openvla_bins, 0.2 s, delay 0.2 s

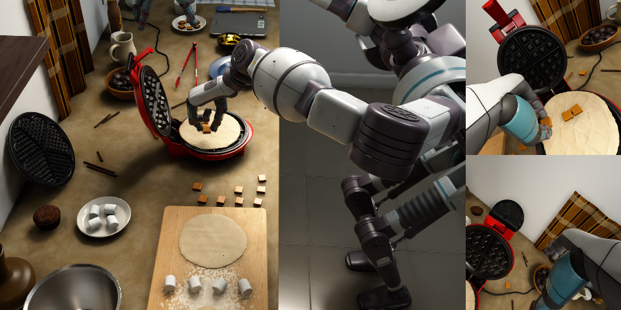R -181 -367 1420, 0 74 67, -100 6 -6, 119, tips 21 -14 152, 30 130 154, 6 130 155. L -71 -81 1405, -2 74 67, 100 0 3, 6, tips 21 -39 154, 24 -77 156, 9 -55 88. Camera 999, 0 -74 -67

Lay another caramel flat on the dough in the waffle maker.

128 128 128 128 128 128 255 128 128 128 128 128 128 128 128 128 128 129 131 128 127 128 0 128 128 128 128 128 128 128 128 128
